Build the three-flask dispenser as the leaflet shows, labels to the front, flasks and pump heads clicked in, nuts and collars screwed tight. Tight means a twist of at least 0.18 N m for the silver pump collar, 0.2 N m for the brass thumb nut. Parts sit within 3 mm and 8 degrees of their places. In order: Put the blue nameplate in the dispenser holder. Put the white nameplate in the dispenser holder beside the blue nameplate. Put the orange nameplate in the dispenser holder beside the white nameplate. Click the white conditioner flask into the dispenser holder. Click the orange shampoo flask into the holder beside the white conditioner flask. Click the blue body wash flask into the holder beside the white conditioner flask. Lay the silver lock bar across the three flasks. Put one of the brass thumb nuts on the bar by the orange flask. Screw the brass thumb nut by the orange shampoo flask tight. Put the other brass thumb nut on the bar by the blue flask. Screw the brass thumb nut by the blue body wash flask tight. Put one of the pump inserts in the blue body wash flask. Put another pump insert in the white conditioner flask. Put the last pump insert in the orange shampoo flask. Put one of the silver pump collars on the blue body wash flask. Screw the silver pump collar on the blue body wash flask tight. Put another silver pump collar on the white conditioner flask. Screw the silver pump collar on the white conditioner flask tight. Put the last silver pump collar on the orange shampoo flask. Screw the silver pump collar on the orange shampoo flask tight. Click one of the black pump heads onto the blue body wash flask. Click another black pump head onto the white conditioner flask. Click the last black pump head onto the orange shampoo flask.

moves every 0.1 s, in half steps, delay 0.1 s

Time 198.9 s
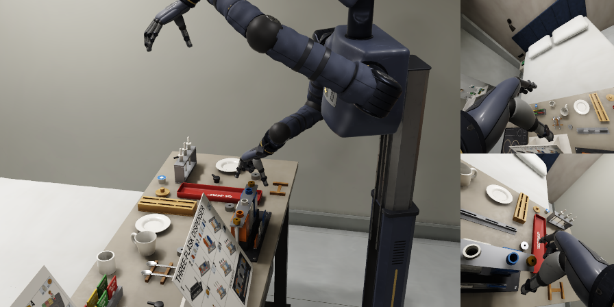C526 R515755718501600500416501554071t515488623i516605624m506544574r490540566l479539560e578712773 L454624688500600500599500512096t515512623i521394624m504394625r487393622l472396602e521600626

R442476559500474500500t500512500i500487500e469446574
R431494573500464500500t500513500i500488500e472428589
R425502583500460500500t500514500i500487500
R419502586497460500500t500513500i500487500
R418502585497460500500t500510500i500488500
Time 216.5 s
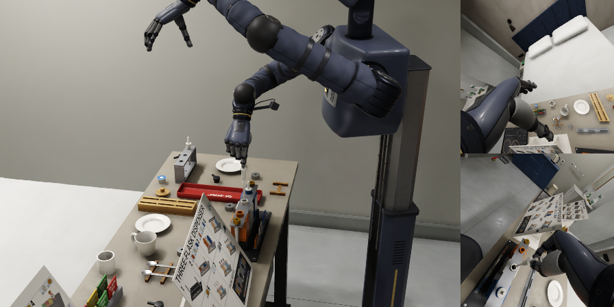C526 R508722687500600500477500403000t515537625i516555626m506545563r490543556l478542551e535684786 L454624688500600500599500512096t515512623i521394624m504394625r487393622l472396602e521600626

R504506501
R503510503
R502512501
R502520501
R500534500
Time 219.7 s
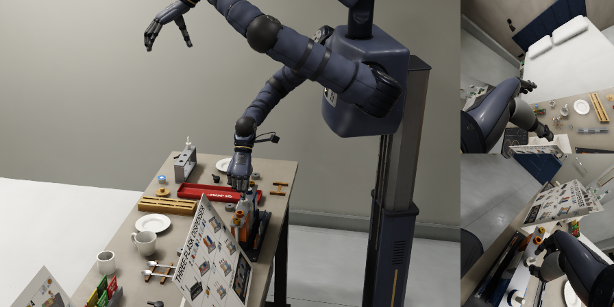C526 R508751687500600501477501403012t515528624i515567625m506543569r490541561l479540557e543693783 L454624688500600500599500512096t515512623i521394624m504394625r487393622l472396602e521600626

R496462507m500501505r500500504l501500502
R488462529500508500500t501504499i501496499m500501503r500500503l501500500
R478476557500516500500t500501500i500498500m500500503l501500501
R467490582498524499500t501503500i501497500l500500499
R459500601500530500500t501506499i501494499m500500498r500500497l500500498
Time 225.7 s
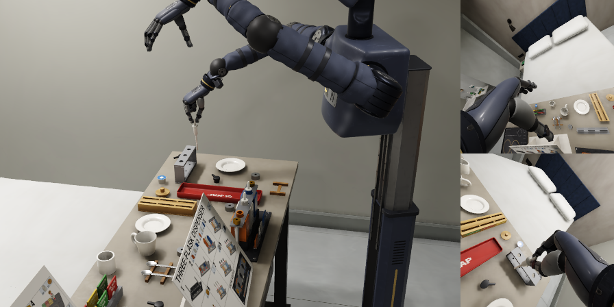C526 R463727789499600501402500483000t516538625i517556626m507545563r490542556l478542551e560652812 L454624688500600500599500512096t515512623i521394624m504394625r487393622l472396602e521600626

R539496386498482499500e494506498
R539496386500482500500e488512495
R537494385500482500500
R539496386498482499500
R539496386498482499500
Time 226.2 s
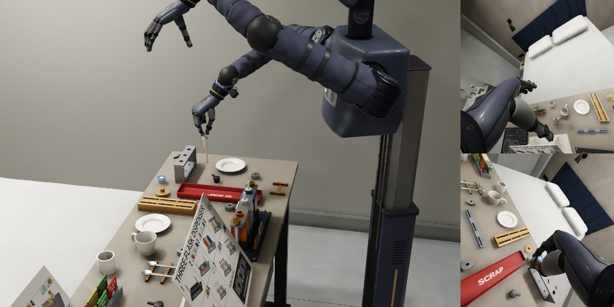C526 R474726758499600501406500466000t516538625i517556626m507545562r490542556l478542551e558655811 L454624688500600500599500512096t515512623i521394624m504394625r487393622l472396602e521600626

R539496386500482500500
R539494386500482500500
R539494386498482499500
R539496386498482499500
R539496386500482500500
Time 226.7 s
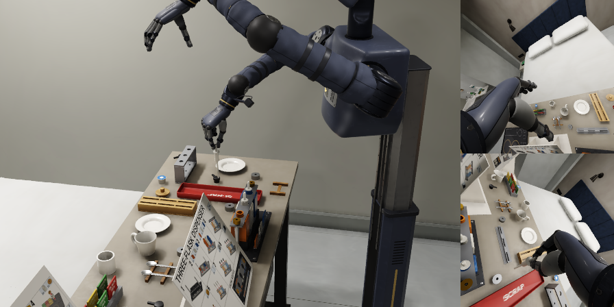C526 R486725723500600500414500450000t516538625i517556626m507545562r490542556l478542551e550670804 L454624688500600500599500512096t515512623i521394624m504394625r487393622l472396602e521600626

R539496386500482500500
R539496386500482500500e447558426
R540496385500482500500e448554419
R537494388500484500500e451550412
R535494396500484500500e457542414
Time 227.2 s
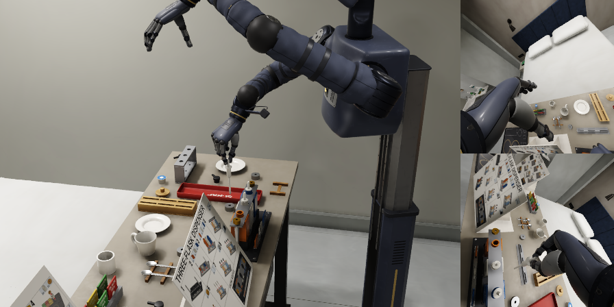C526 R496724692500600500423500436000t516538625i517556626m507545562r490542556l478542551e536687785 L454624688500600500599500512096t515512623i521394624m504394625r487393622l472396602e521600626

R532496409500486500500e465532421
R525498430500490500500
R519498450500492500500
R509498474
hold
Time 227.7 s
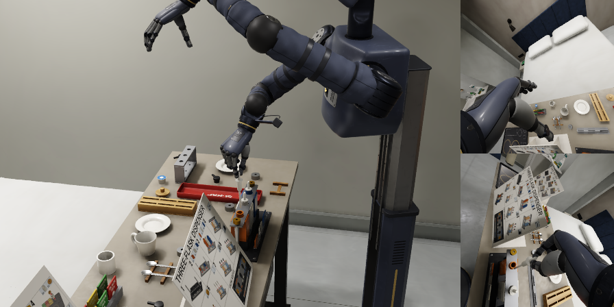C526 R504723670500600501431501427000t516538625i517556626m507545562r490542556l478542551e528695766 L454624688500600500599500512096t515512623i521394624m504394625r487393622l472396602e521600626

hold
hold
R498502496
R494504492
R494508492
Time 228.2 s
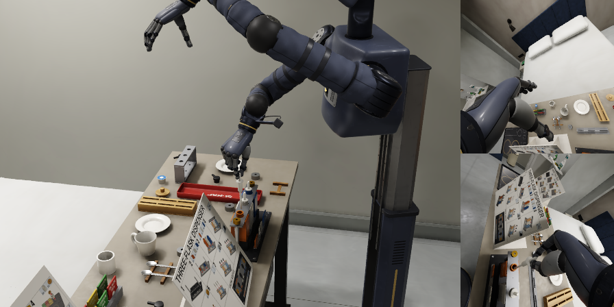C526 R504723669500600501432501427000t516538625i517556626m507545562r490542556l478542551e527695764 L454624688500600500599500512096t515512623i521394624m504394625r487393622l472396602e521600626

R497512497
R502526501
R502540504499500502500
R505556507495500503500
R505566510492500504500
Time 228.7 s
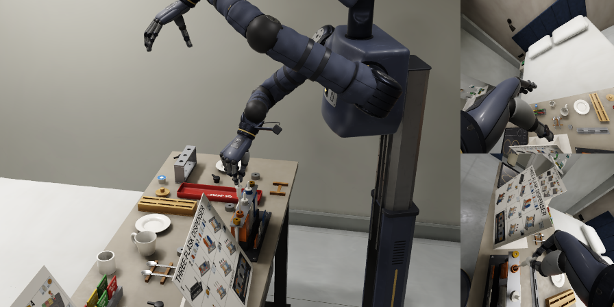C526 R503729668500600500432500427000t516538625i517556626m507545562r490542556l478542551e530697765 L454624688500600500599500512096t515512623i521394624m504394625r487393622l472396602e521600626

R505558510492500504500
R505546507495500503500
R503536503
R502530501499500502500
R500528500
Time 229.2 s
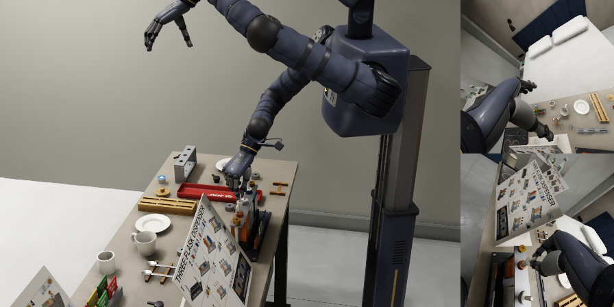C526 R504742670497600495432495427000t516538625i517556626m507545562r490542556l478542551e538701769 L454624688500600500599500512096t515512623i521394624m504394625r487393622l472396602e521600626

R500530500
R501530498
R500526500
R500514500
hold
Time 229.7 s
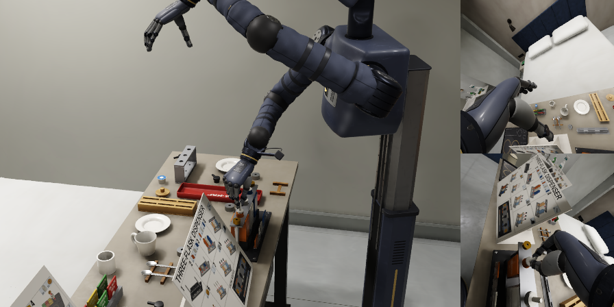C526 R504751670497600495432494427000t516538625i517556626m507545562r490542556l478542551e541703769 L454624688500600500599500512096t515512623i521394624m504394625r487393622l472396602e521600626

hold
R500500500
Rt502507498i501492497r500501500
R500498500t500502499i500497499r500501500
Rt500499500i500501500r500499500
Rt500498500i500502500r500499500
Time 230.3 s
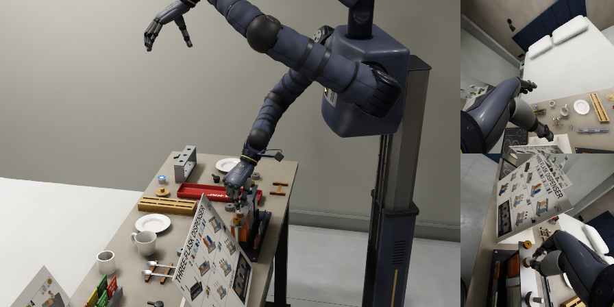C526 R504751670497600495432494427000t516537625i517556626m507545562r490543556l478542551e541703769 L454624688500600500599500512096t515512623i521394624m504394625r487393622l472396602e521600626

R500498500t500497500i500504500
Rt500496500i500504500
Rt500491500i499509500m500499505r500500503l500498504
Rt500493500m500499504r500499504l500499503
Ri499505499m500499508r500499507l501498506
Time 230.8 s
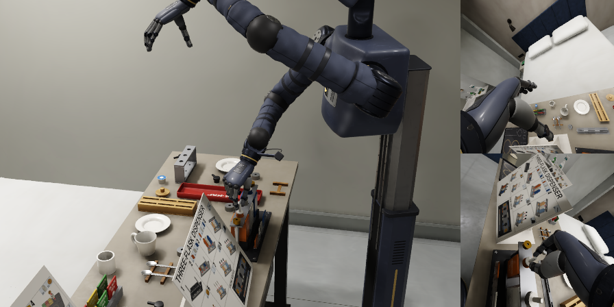C526 R504751670497600495432494427006t516532625i516562626m507545563r490542557l478541551e541703769 L454624688500600500599500512096t515512623i521394624m504394625r487393622l472396602e521600626

Rm500500504l501499503
Rm499501504r500499504
Rm500499503r500500501l500500502
Rt499496501i500506502m500498507
Rt499484502i501516503m499502523
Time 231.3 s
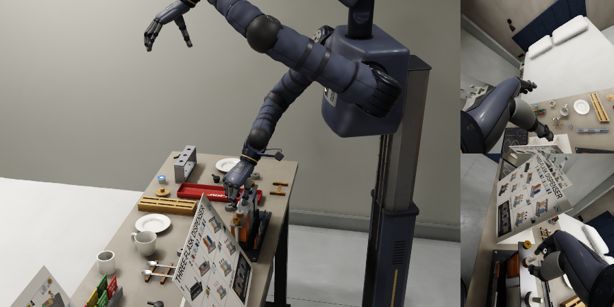C526 R504751670497600495432494427013t516527625i516567625m506544571r490540564l479539556e541703769 L454624688500600500599500512096t515512623i521394624m504394625r487393622l472396602e521600626

Rt499471501i505530501m498523544r500500501l500500502
Rt500467498i505529498m498549547r500500502
Rt501475496i506522496m501559529
Ri505511497
Rm502521500
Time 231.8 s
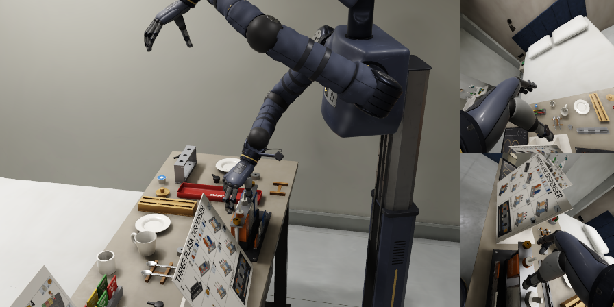C526 R504751670497600495432494427075t515496625i520599626m504575623r490540565l478539559e541703769 L454624688500600500599500512096t515512623i521394624m504394625r487393622l472396602e521600626

hold
R498498499
R491484498e484490500
R479476498t500504501i500496501m500496499
R447496495501500498500t500512501i500488501m500488499
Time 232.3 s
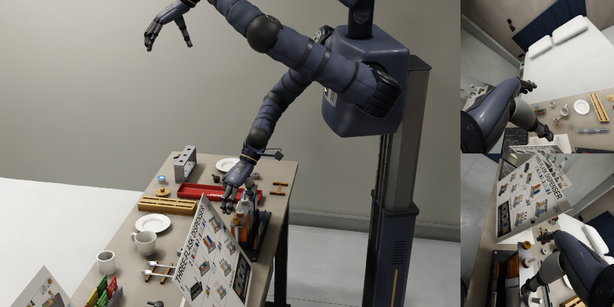C526 R504751670497600495432494427096t515488623i524606624m506606626r490541566l478539560e539702769 L454624688500600500599500512096t515512623i521394624m504394625r487393622l472396602e521600626

R418524488503500497500t500514501i500488501m500489500
R398538484t500513500i500488500m500487500
R391542484503500500500t499512500i500489500m500487500
R389544485504500498500t499513500i500489500m500488500
R392544485t500507500i500490500m500494500
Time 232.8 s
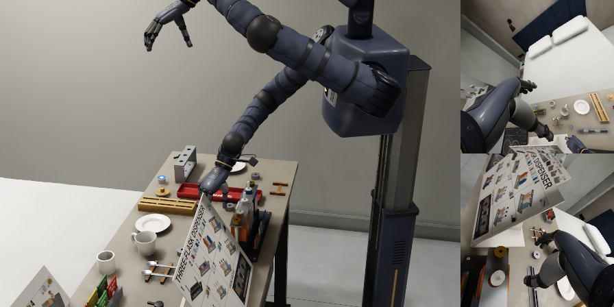C526 R481755667498600497432497427069t515505624i524589626m506589625r490541566l478539560e529699760 L454624688500600500599500512096t515512623i521394624m504394625r487393622l472396602e521600626

R401546487503500500500t500505500i500495500m500495500
R412548489503500500500i500499500m500499500
R434560491t500506500i499498500m500496500r500500498l501500498
R458568494t500501500i500498500m500499500r500499500l501500500
R481562497t500504500i500496500m500497500r500500499l500500499
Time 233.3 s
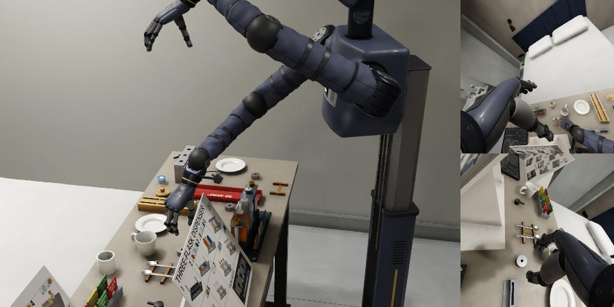C526 R456769663501600499432500427051t515514624i524580626m506581625r490541565l478539559e519695741 L454624688500600500599500512096t515512623i521394624m504394625r487393622l472396602e521600626

R493546499t500498500i500501500m500499500r500500501l500500501
R502526501i500501500
hold
hold
R500500500
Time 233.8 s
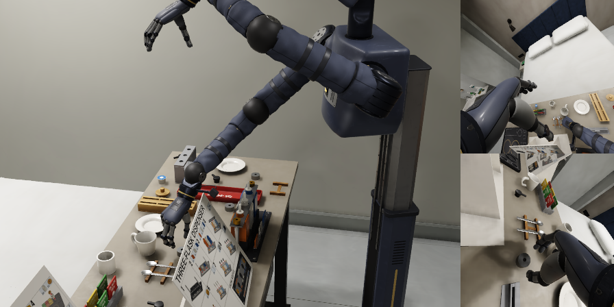C526 R454779663500600499432500427049t515515624i524579626m506579625r490540565l479539559e520697732 L454624688500600500599500512096t515512623i521394624m504394625r487393622l472396602e521600626

R501502498
R505510494
R511520491
R512528489
R511532491503500500500t500504500i500496500m500496500
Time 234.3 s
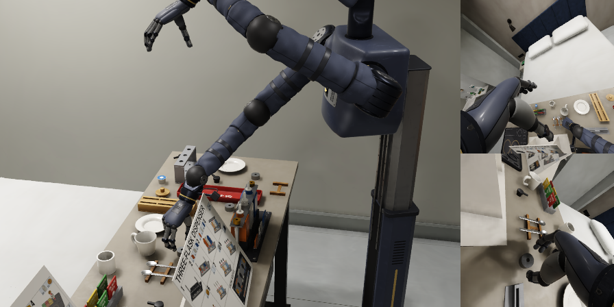C526 R455782662500600499432499427049t515514624i524579626m506579625r490540566l479539560e521698731 L454624688500600500599500512096t515512623i521394624m504394625r487393622l472396602e521600626

R507530495t500512500i500488500m500488500
R503524497500500500500t500512500i500488500m500488500
R500514500t500502500i500498500m500499500
Rt501507499i499497499m500498499r500500499l500500499
Rt501514497i499495498m500495498r500500497l500500497
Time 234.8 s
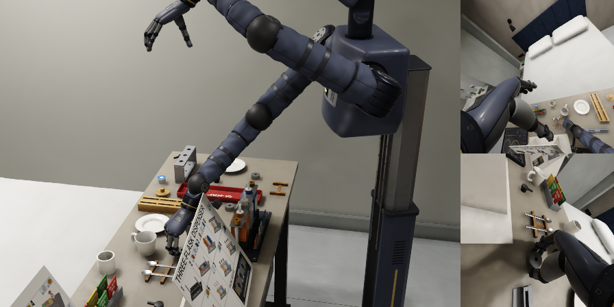C526 R456788661500600500432500427033t515522625i524570626m506570625r490540566l479539560e522698724 L454624688500600500599500512096t515512623i521394624m504394625r487393622l472396602e521600626

Rt502518496i499491498m500491498l501500497
Rt501515496m500492498r500500497
Rt501516496i499490498m500492498r500500497l501501498
Rl500500498
Rr500500497l500500498
